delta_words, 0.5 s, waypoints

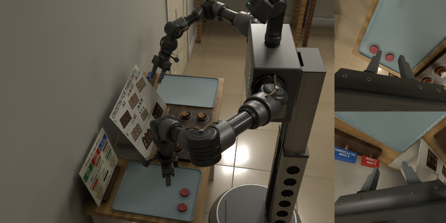R -128 1232 1729, -39 87 -31, 62 -1 -79, 57. L -62 1210 997, 0 100 0, -14 0 99, 42. Base. Camera 1346, -3 65 76, 100 5 0

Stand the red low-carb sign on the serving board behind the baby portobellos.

R left 54 down 12 away 35 tipaway 1 cw 5 L right 1 down 1 B500500500
